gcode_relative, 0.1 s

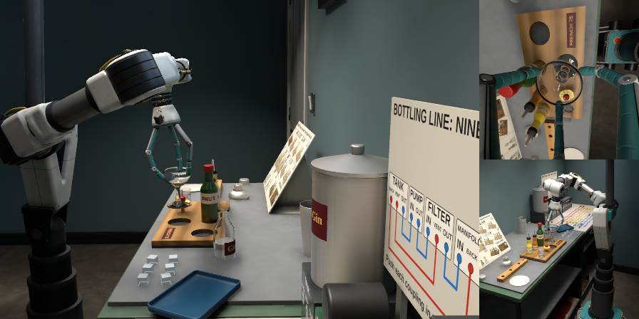R 403 16 188, 16 -3 -99, -83 54 -15, 76, tips 0 -44 199, 39 22 199, -38 22 199. Base. Camera 615 -1276 481, -2 98 -19, 100 2 -2

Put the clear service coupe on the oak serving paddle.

G91 G1 X-0.3 Y-0.1 Z-11.0 A0.0 B0.0 C0.0 S60.9
